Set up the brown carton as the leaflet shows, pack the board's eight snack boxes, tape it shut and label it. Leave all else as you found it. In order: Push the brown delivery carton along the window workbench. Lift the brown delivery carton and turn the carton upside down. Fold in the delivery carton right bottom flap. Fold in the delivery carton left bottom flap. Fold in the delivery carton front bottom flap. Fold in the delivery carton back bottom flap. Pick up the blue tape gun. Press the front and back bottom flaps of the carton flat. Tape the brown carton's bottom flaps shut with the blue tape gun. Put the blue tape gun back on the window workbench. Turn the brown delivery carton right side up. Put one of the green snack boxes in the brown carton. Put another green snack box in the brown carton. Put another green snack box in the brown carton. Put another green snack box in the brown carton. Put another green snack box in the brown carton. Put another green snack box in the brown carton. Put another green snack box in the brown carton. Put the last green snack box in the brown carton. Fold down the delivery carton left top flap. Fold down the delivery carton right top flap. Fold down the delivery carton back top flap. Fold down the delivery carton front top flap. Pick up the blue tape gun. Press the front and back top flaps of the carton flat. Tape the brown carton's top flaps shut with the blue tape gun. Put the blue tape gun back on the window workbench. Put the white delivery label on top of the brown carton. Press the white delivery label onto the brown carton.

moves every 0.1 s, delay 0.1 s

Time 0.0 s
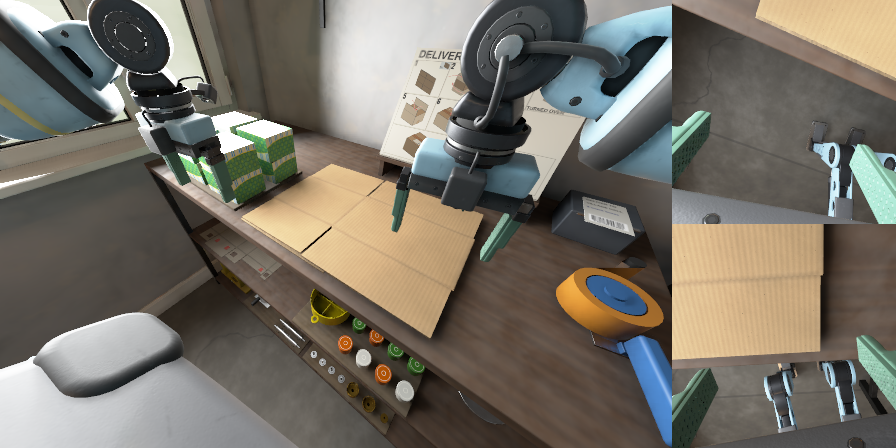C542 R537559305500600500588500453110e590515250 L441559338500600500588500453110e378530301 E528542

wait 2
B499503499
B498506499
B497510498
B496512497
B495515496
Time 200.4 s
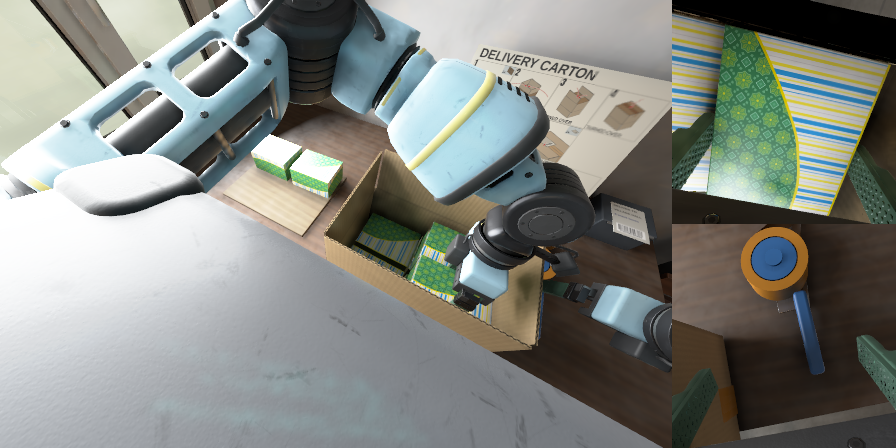C558 R602597271526587543585500448110e619588188 L551604278490598483450480416100e493523320 E531557

hold
L500501500
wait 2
L500498501
L501485503500500501500
L502468506501500501500
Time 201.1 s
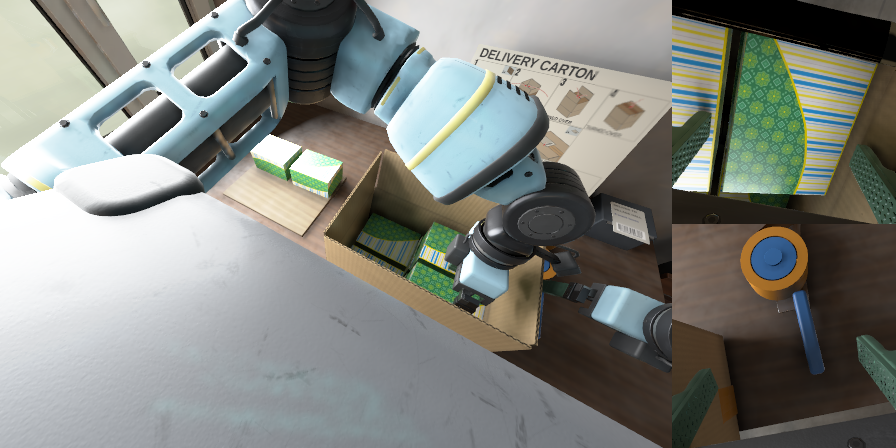C558 R602597270526587542585500448110e619588188 L551603278490598483450480416110e492523320 E531557

L500456510504501501500e493472495
L497450512507501502500
L495448514508501503500
L492450517509501503500
L483459525508501502500e481473498
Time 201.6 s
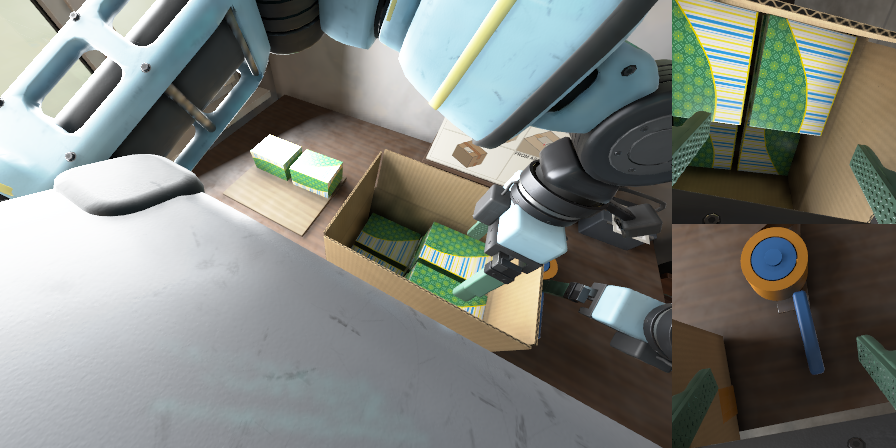C558 R602596271526587543585500448110e619588188 L550578284487599493449487415110e489509317 E531557

L474471532507500502500e471477505
L467485538505500502500e465487513
L464495540503500501500e462496518
L463499541503500501500e460499518
L463501541503501501500e460500515
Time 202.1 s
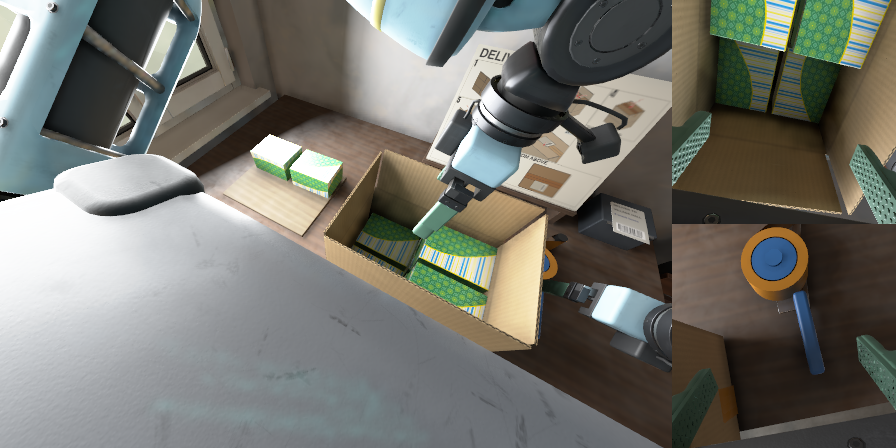C558 R602597271526587543585500448110e619588188 L535567303485599503449495414110e473500322 E531557

L463500540503501501500e459501513
L462500540503500501500e460503511
L462499541503500501500e460504509
L463502541503500501500e461507508
L466507542503500501500e465510507
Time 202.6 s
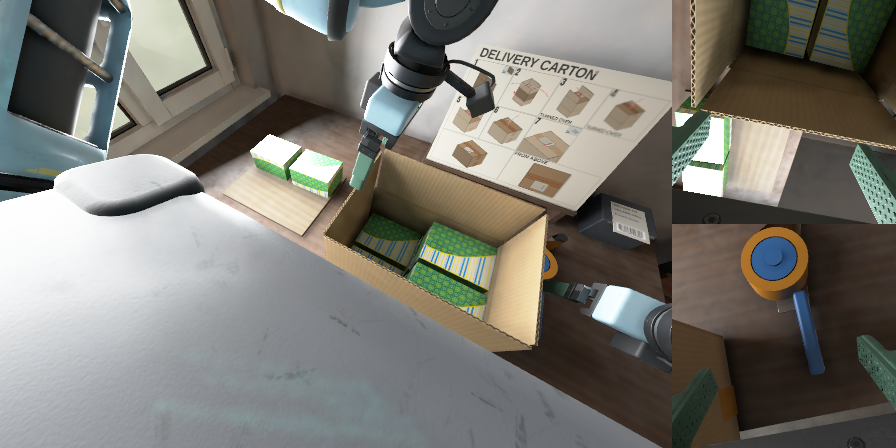C558 R602596270526587543585500448110e619588188 L515567325484598508448499415110e450501329 E531557

L469514543e471514507
L475524543501500501500e478518508
L480531543e483520508
L483536542e489521508
L484537541
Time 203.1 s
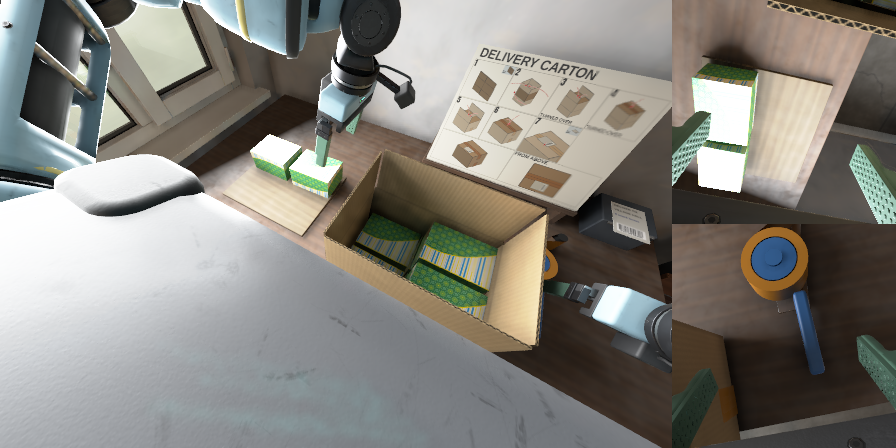C558 R602596270526587543585500448110e619588188 L500579347483598510448500415110e435509333 E531557

L484536541
L484538541
L485537541
L485537541e501520505
L485537541e505521505
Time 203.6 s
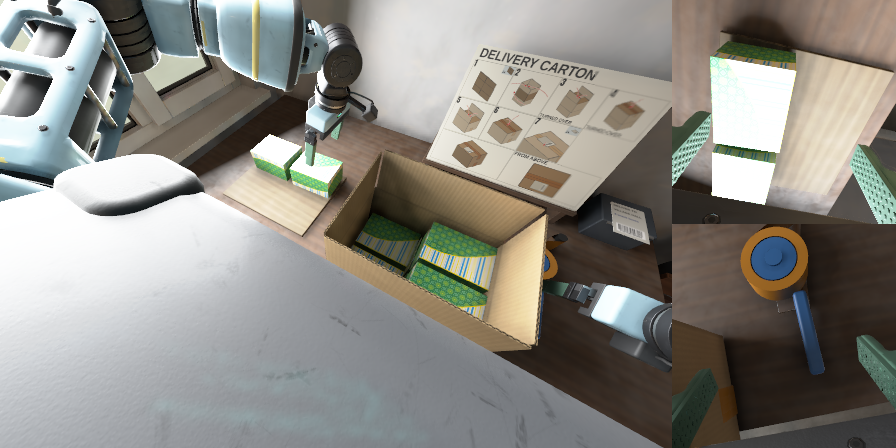C558 R602597271526587543585500448110e619588188 L492599370482598510448499415110e433522337 E531557

L486534539e508521505
L492521525
L498508508
hold
hold
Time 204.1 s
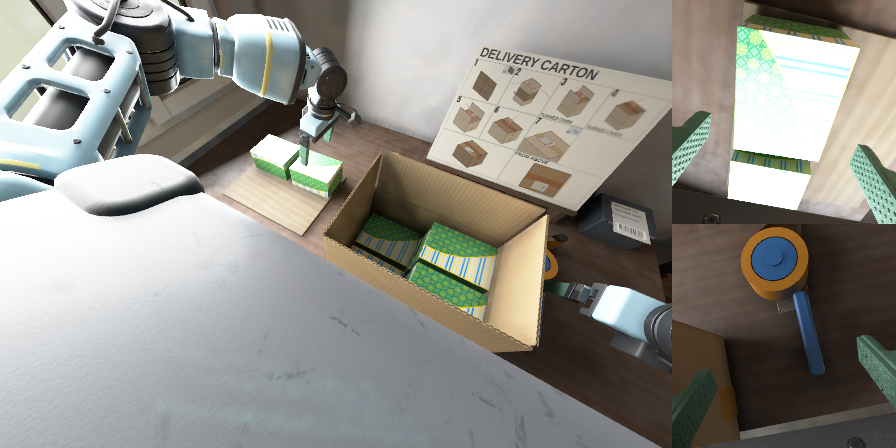C558 R602596270526587543585500448110e619588188 L487611383482598511448500415110e435530339 E531557

hold
hold
L501513500500498500500
L501525500500496500500
L500529500500496500500
L500525501
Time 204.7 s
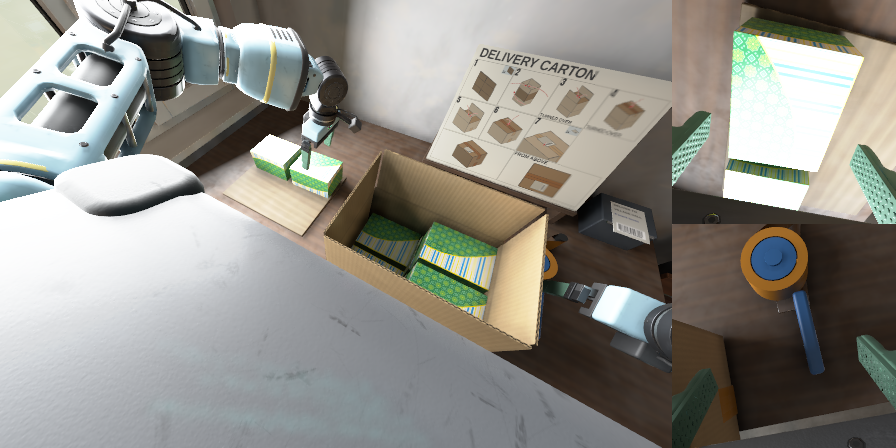C558 R602596270526587543585500448110e619588189 L487616383482598510451500413110e436533340 E531557

L500523500500499500500
L501520500
L501512500
L500504500
hold
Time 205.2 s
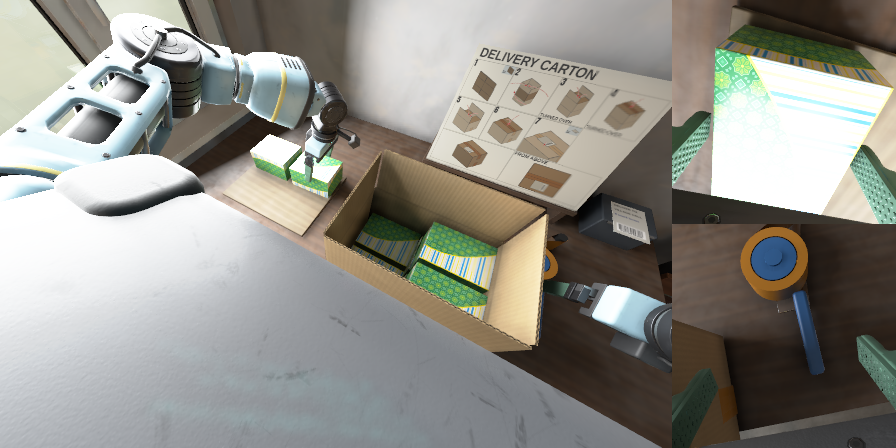C558 R602596270526587543585500448110e619588188 L487627383481598510452500412110e439539340 E531557

hold
L500500500500500500493
hold
L500500500500500500493
L500500500500500500493
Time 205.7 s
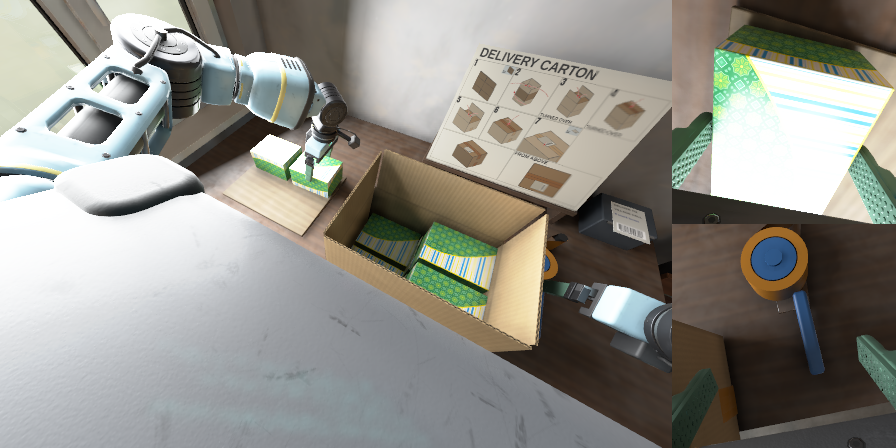C558 R602596270526587543585500448110e619588188 L487627383482598510452500412103e439539340 E531557

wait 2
L500500500500500500493
L500500500500500500504
L500498500
L500486500e498489499
L500474500e496484499
L500478500e496487499
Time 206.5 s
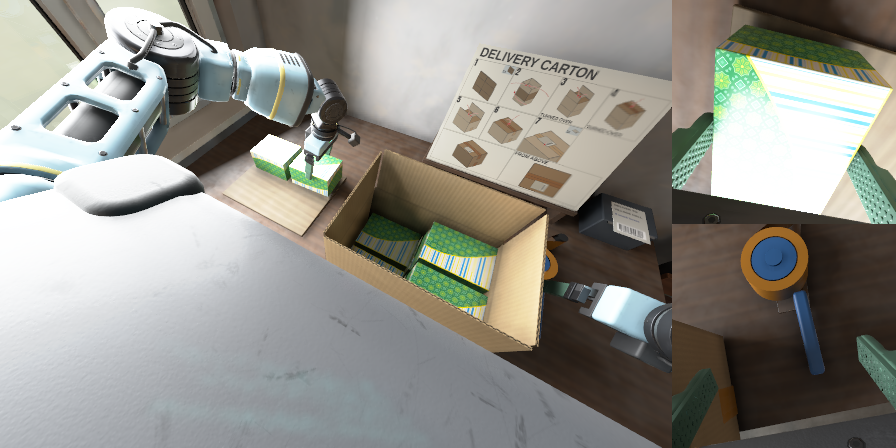C558 R602596270526587543585500448110e619588188 L487623383482598510452500412100e438538340 E531557

L500492499
hold
hold
L496485481
L493470462
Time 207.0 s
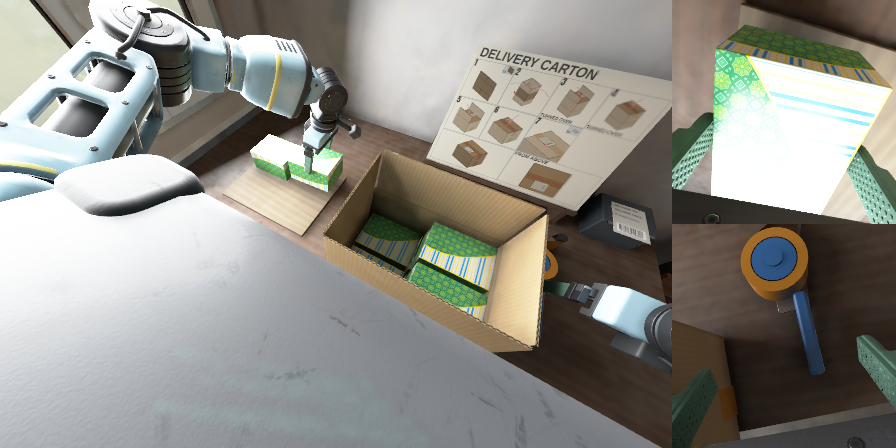C558 R602596270526587542585500448110e619588188 L487619382482598510453500412100e437534339 E531557

L494460457501500499500
L498459459501500500500e477473491
L503456465501500500500e487474492
L507454469501500499500e490476491
L511452472502500499500e495477492
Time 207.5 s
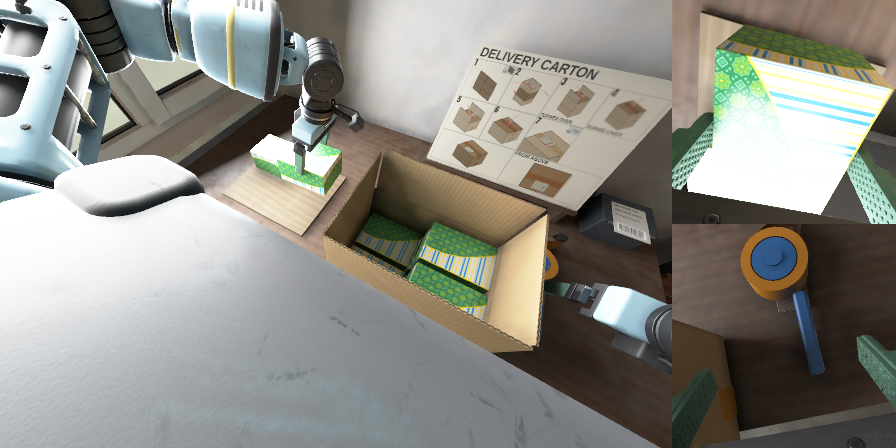C558 R602596270526587543585500448110e619588188 L486598361483598512452502412100e425522336 E531557

L513451475503501499500e499476492
L513453476502501499500e502477492
L514451477503501498500e502476491
L514452476503501499500e506476491
L515452476503500499500e508475490
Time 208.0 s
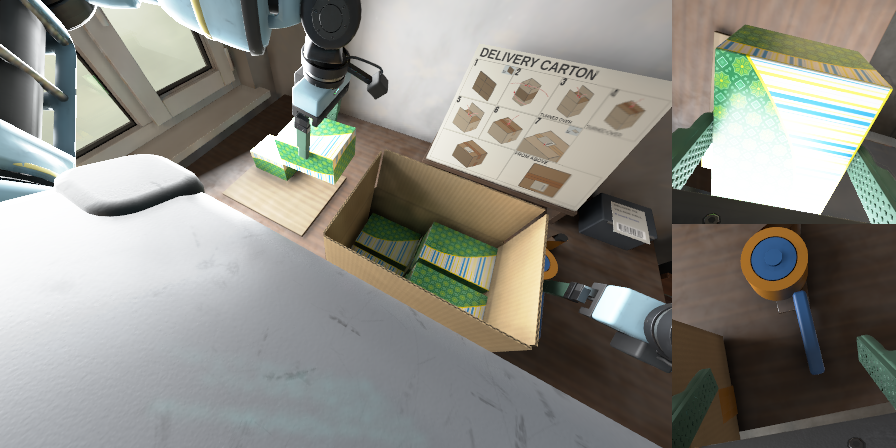C558 R602596270526587543585500448110e619588188 L493573348486597517451508413100e424510331 E531557

L518456474502500499500e512476490
L523462472502501498500e518477490
L532472469503501498500e527478491
L538483467503501499500e536480492
L542493466503501499500e542484492
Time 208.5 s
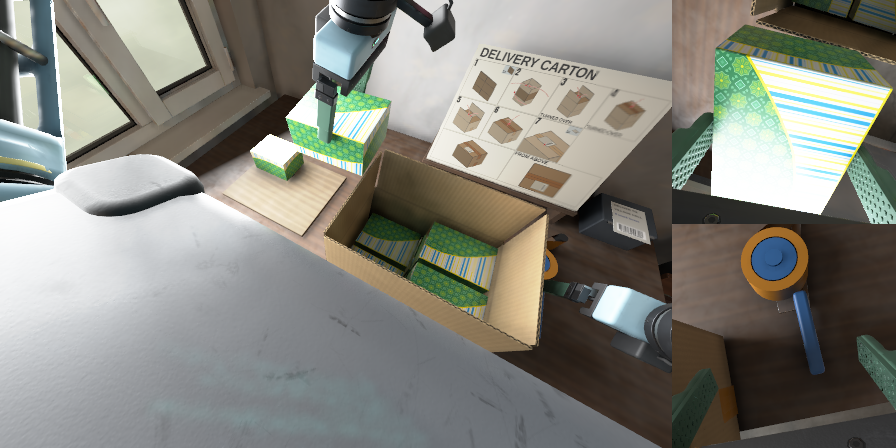C558 R602596270526587543585500448110e619588188 L506553333489597522451514414100e433497326 E531557

L543497467503501498500e543487490
L543501467503501498500e546491489
L542503469e544492487
L536517475502500498500
L526534485
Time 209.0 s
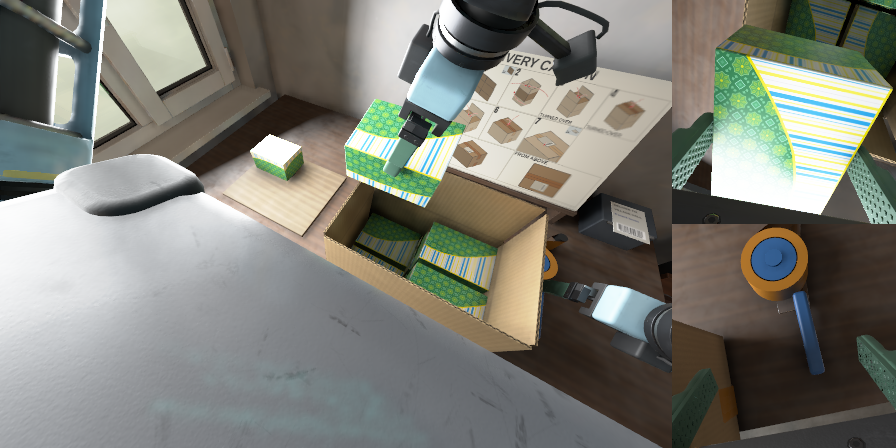C558 R602596271526587543585500448110e619588189 L528553315492596527450519416100e457490320 E531557

L513545496501501499500
L504550505e515520509
L499552507500500500500e510520510
L499550506e511521509
L499547503e512522508
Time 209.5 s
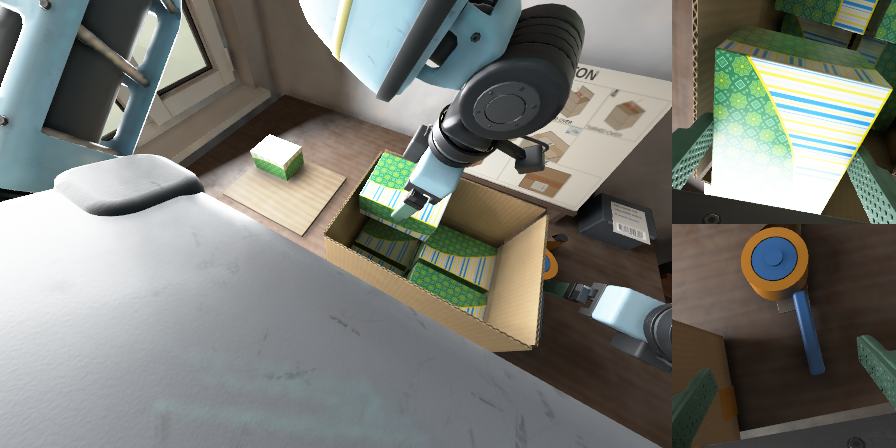C558 R602596270526587542585500448110e619588188 L533579315493596528450521416100e469499323 E531557

L499544501e512522507
L500542500e511520506
L500540500e512521505
L500532500e510517503
L500524500e507513502
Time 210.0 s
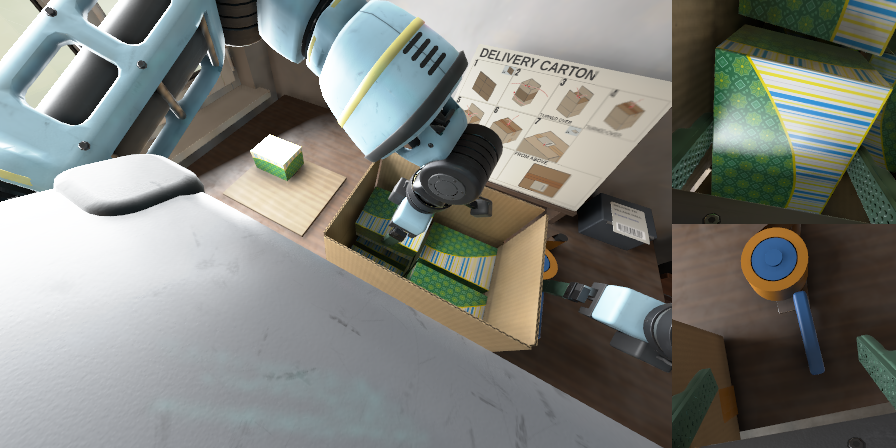C558 R602597271526587543585500448110e619588188 L533602315492596528450521416100e475511326 E531557

L500512500
hold
hold
hold
L500500500500500500510
hold
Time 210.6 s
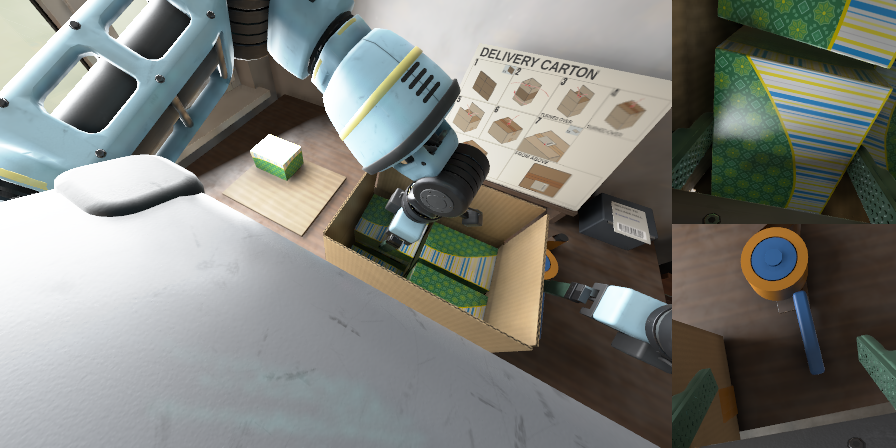C558 R602596270526587543585500448110e619588188 L533607315493596528450521416100e477514327 E531557

hold
hold
hold
hold
L500490497
L502474493
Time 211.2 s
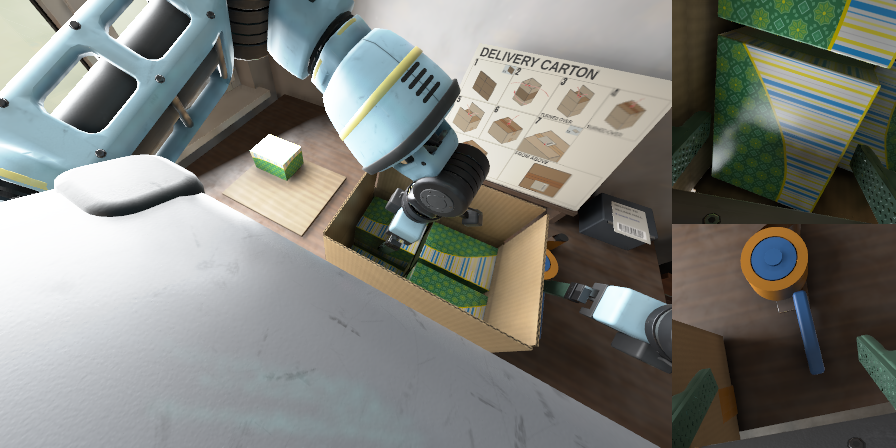C558 R602596270526587543585500448110e619588188 L533606315492596528450521416110e477514327 E531557

L503459490498501501500
L502450488496501502500e491475492
L501446489495501503500e490474491
L501445490495501504500e491477491
L494451497495502504500e485484497
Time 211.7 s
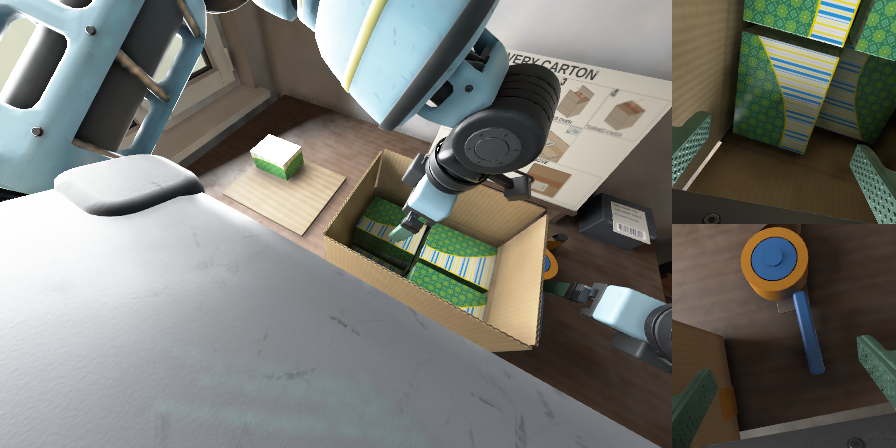C558 R602596270526587543585500448110e619588189 L534582310490597523448515416110e473503324 E531557

L481460510495502504500e473488503
L469474524495501503500e462494509
L462488533496500502500e457502513
L459497538497501502500e455506513
L459501539497501502500e456509511
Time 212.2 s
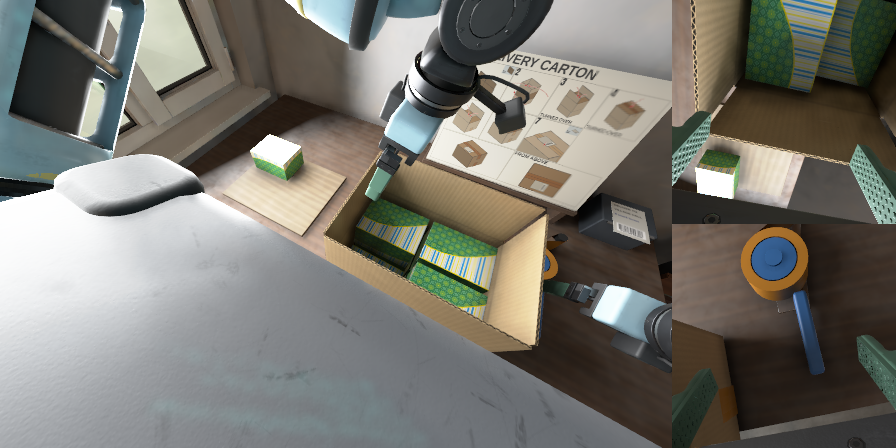C558 R602596270526587543585500448110e619588188 L521567320485598515446505416110e457499326 E531557

L460504539498500502500e458511509
L461509540498500502500e461515508
L462515541e464518507
L465522542e468519506
L467525541e472518504
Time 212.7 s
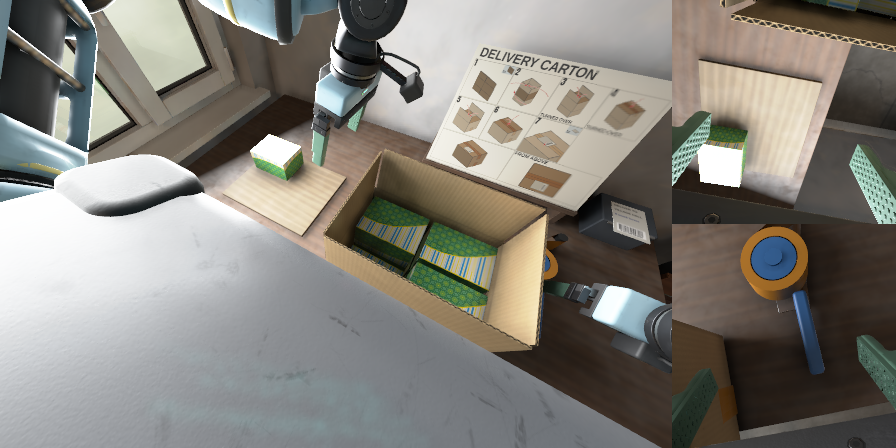C558 R602596270526587543585500448110e619588188 L499572341483598511445500417110e435506331 E531557

L467526542
L467527542
L467526542
L467526541e483517501
L468526542e485515500
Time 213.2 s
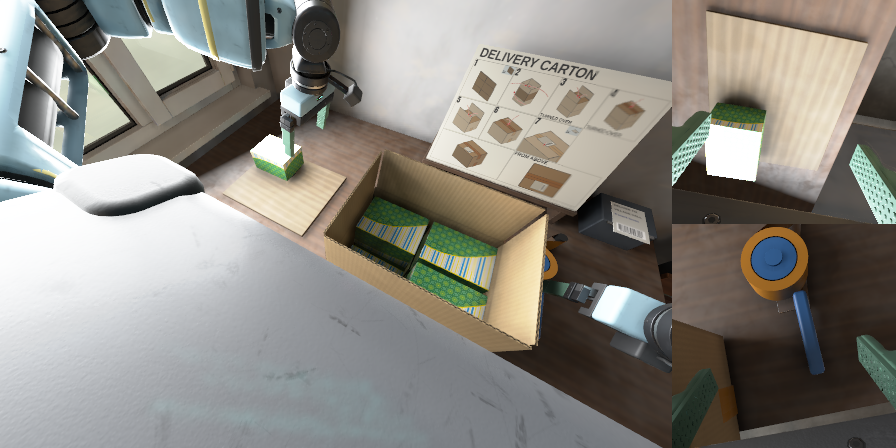C558 R602596270526587543585500448110e619588188 L482587364483598511445500417110e421517333 E531557

L468526542e490515500
L468528541
L468526542e494523503
L468526542
L467526542
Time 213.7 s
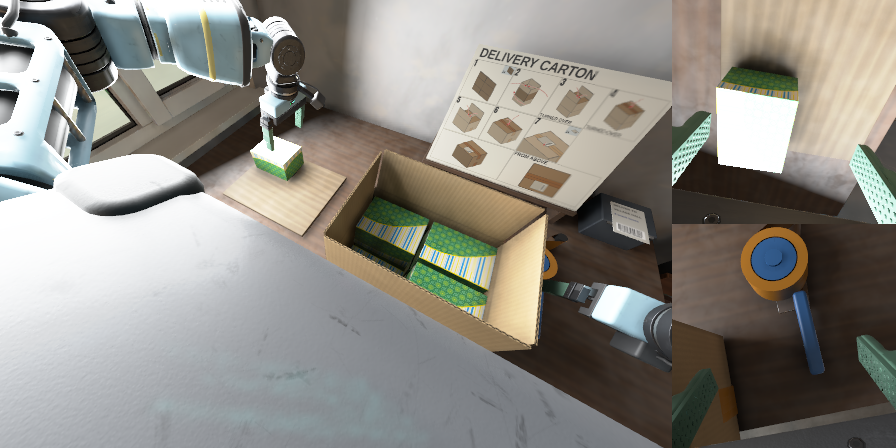C558 R602597271526587543585500448110e619588188 L464601387482598511445500417110e415527334 E531557

L468526542
L476521532
L489510516
hold
hold
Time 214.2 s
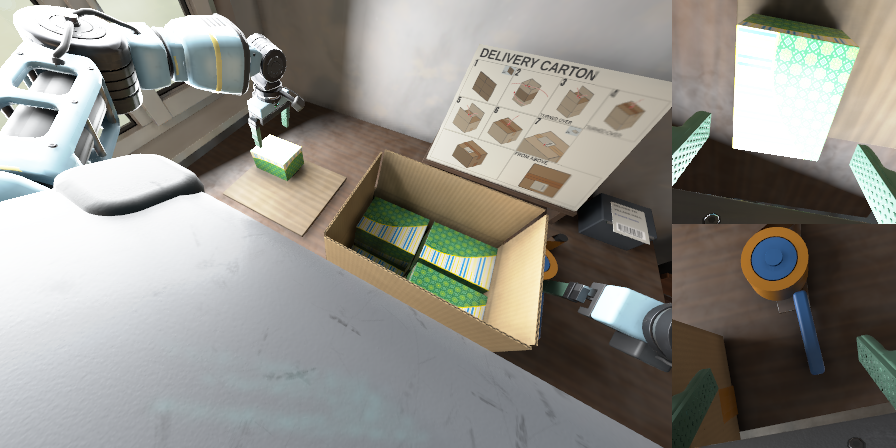C558 R602597271526587542585500448110e619588188 L452611402483598511445500417110e418536336 E531557

hold
hold
L501513500500498500500
L501525500500496500500
L501529500500496500500
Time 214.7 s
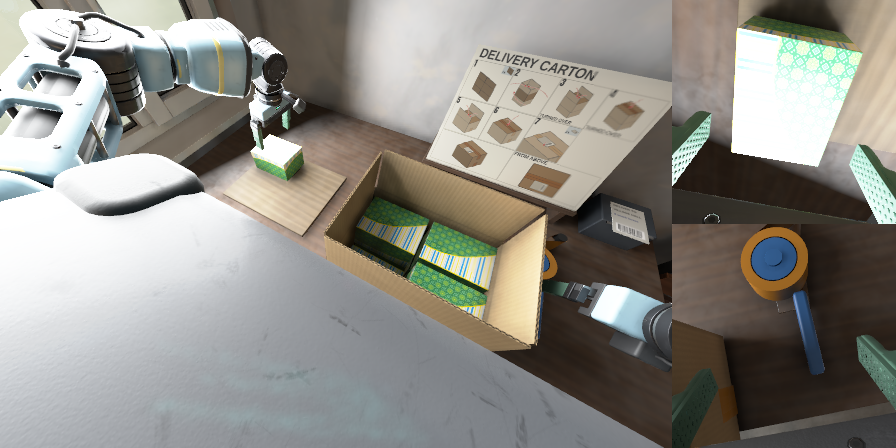C558 R602597271526587543585500448110e619588189 L452615402482598511446500416110e418537337 E531557

L500526501e508509503
L500524500500499500500
L500519500
L500511500
hold
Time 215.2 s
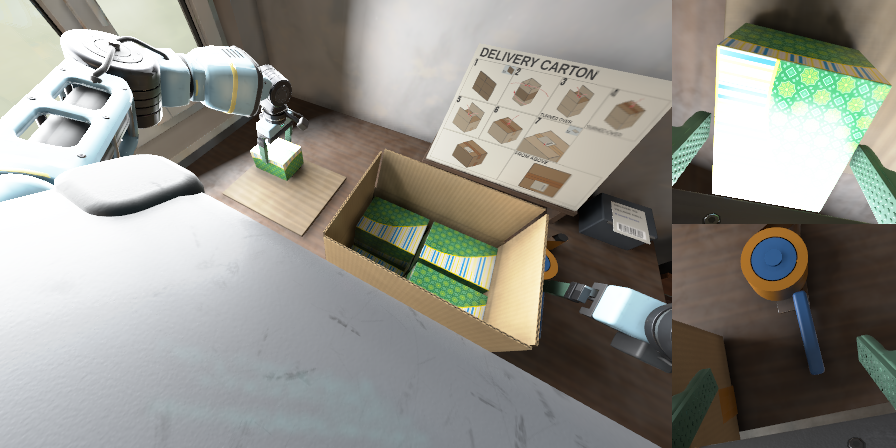C558 R602596270526587543585500448110e619588188 L452627402482598510449500414110e422542338 E531557

hold
hold
L500500500500500500493
hold
L500500500500500500493
hold
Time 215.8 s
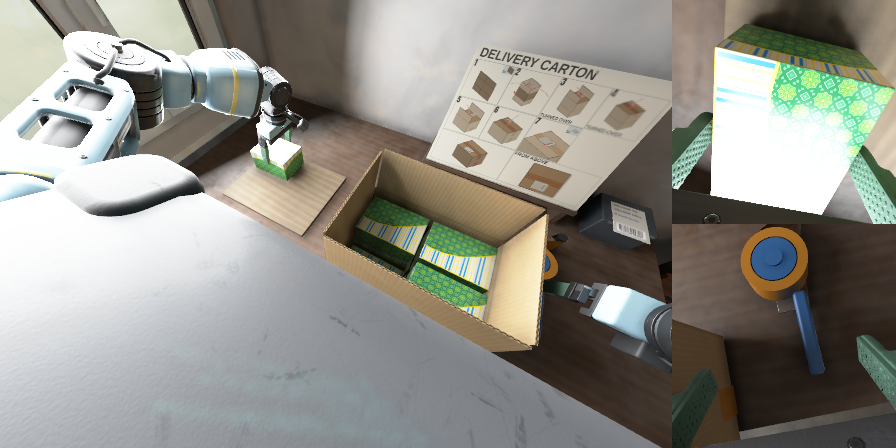C558 R602596270526587543585500448110e619588188 L452627402482598511449500414103e422543338 E531557

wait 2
L500500500500500500493
L500500500500500500504
L500492500
L500479500
L500475500
L500484499
